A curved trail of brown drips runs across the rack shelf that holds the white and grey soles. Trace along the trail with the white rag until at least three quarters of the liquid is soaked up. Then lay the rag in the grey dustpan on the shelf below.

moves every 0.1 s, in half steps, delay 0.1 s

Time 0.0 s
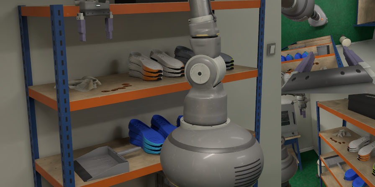C513 R459532605500600500417500444094e538466577

hold
R500502500
R500510500e500510500
R500522500e500524500
R500536500e500538500
R500546500e500546500
R500558500e500550500
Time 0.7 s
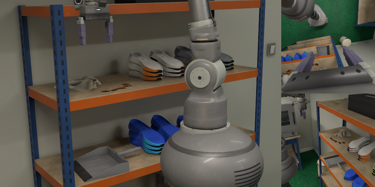C513 R459537605500600500417500444094e538469577

R500562500e500552500
R500558500e500552500
R502550498e500550500
R502548498e500550500
R502550498e500550500
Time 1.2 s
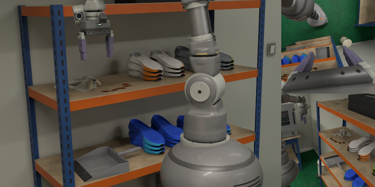C513 R459551605500600500417500444094e538482577

R500550500e500550500
R500550500e500550500
R500546500e500550500
R500548500e500550500
R500546500e500550500
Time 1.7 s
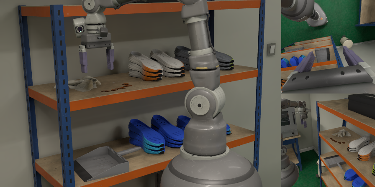C513 R459561605500600500417500444094e538491577

R500548500e500550500
R500548500e500550500
R500550500e500550500
R500552500e500550500
R502550500e500550500
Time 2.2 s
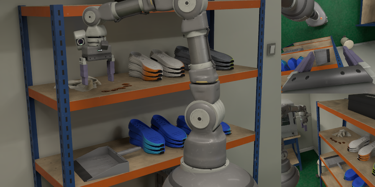C513 R459572605500600500417500444094e538502577

R502548500e500550500
R502546500e500550500
R500542500e500550500
R500534500e500548500
R500522500e500534500
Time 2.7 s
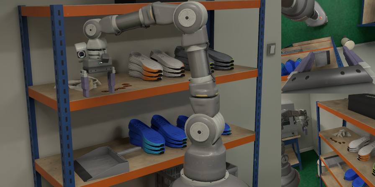C513 R459582605500600500417500444094e538513577

hold
hold
hold
R504500524504500502500
R508498553506498504500
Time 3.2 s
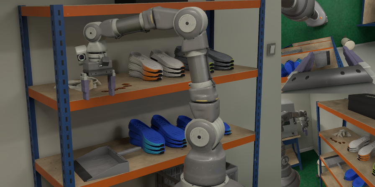C513 R459584605500600500417500444094e538518577

R516494589510498507500
R519492610513498509500
R520492622515498511500
R520492622515498511500
R520492624515496511500
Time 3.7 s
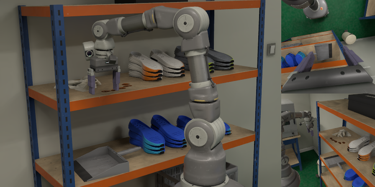C513 R462583626494599508418499443094e539518578

R515492625517498511500
R503492629521498513500
R491492628523498516500
R473492626527498518500
R459494624529498522500
